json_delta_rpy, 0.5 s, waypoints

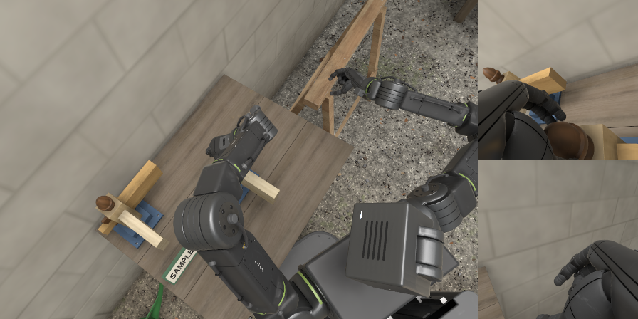R 522 -293 236, 42 49 -77, 85 -51 14, 23, tips 12 15 104, 13 64 105, 6 37 62, -8 33 55, -18 33 50. L 497 117 271, 0 -1 -100, -54 -84 0, 42, tips 12 -11 104, 20 -66 105, 5 -66 105, -8 -34 52, -18 -33 47. Base. Camera 142 232 1147, 33 -15 -93, -53 -85 -6

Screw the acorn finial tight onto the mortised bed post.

{"right": {"position": {"x": 0.4, "y": 1.8, "z": 0.3}, "rotation": {"roll": -0.1, "pitch": 0.0, "yaw": 0.1}, "grip": 0.29, "thumb": {"thumb_x": -0.1, "thumb_y": 0.0, "thumb_z": 0.0}, "middle": {"middle_x": 0.0, "middle_y": 0.0, "middle_z": 0.1}, "little": {"little_x": 0.2, "little_y": 0.0, "little_z": -0.5}}, "left": {"position": {"x": -0.3, "y": 0.5, "z": 0.2}, "rotation": {"roll": 0.4, "pitch": 0.2, "yaw": 4.7}, "grip": 0.51, "thumb": {"thumb_x": 0.5, "thumb_y": -1.0, "thumb_z": 0.0}, "index": {"index_x": 0.0, "index_y": -0.4, "index_z": 0.0}, "middle": {"middle_x": 0.0, "middle_y": 0.2, "middle_z": 0.0}, "ring": {"ring_x": 0.0, "ring_y": 0.1, "ring_z": 0.8}, "little": {"little_x": 0.4, "little_y": 0.0, "little_z": 1.3}}}
